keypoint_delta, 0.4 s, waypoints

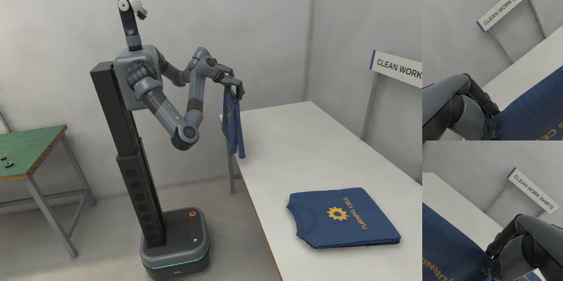R 74 461 1172, 14 99 3, 98 -14 15, 2, tips 18 34 124, 24 53 126, 6 53 125, -13 47 121. L 49 461 1372, 14 99 1, -98 14 -13, 4, tips 13 -33 124, 24 -53 126, 6 -54 125, -13 -49 122. Base. Camera 1655, -5 51 86, 99 11 0

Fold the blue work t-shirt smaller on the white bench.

R509534501500500500492501499t501521492i499487494m500494497r500500500 L510534501500500501491502500t506478492i499512495m500508496r501501499
